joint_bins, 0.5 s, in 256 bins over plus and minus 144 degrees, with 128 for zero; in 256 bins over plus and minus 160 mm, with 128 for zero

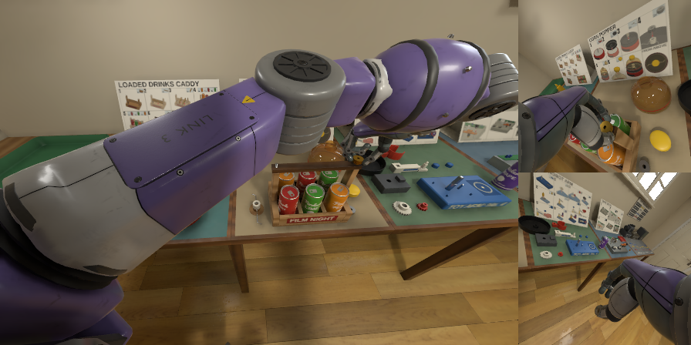R joints 152 97 -97 129 -106 88 -131, 408 -400 268, 0 0 -100, 94 -34 0, 22, tips 15 28 125, 23 65 125, 6 65 125, -10 40 66. L joints 128 -11 -99 45 73 -111 126, 604 -17 199, 1 0 -100, -24 -97 0, 18, tips 16 -29 124, 24 -62 125, 6 -63 125, -10 -41 65. Torso joints 379. Base. Head 29 44. Camera 174 40 482, 63 35 -69, 49 -87 0

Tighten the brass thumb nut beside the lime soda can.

128 128 128 128 128 128 128 57 128 128 128 128 128 128 128 128 128 128 128 128 131 145 127 159 122 149 103 7 127 127 127 128 130 127 128 130 127 128 128 125 130 128 128 128 128 128
